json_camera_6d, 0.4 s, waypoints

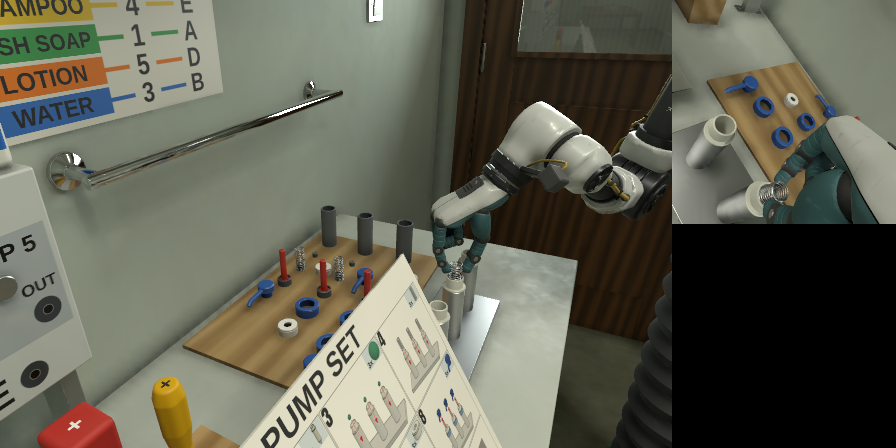R 182 62 718, 2 90 43, -100 1 2, 7, tips 15 30 124, 16 60 125, 7 45 62, -10 43 56, -22 42 51. Base. Camera 515, -3 -90 -43
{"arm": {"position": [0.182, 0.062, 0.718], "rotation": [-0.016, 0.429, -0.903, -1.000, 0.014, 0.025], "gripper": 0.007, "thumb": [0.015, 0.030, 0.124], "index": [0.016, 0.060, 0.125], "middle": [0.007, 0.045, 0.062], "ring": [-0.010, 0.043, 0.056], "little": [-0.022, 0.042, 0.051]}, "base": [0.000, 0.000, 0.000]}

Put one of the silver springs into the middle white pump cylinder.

{"arm": {"position": [0.182, 0.066, 0.720], "rotation": [-0.015, 0.433, -0.901, -0.999, 0.018, 0.026], "gripper": 0.000, "thumb": [0.016, 0.038, 0.122], "index": [0.017, 0.053, 0.123], "middle": [0.007, 0.045, 0.062], "ring": [-0.010, 0.043, 0.056], "little": [-0.021, 0.040, 0.052]}, "base": [0.000, 0.000, 0.000]}
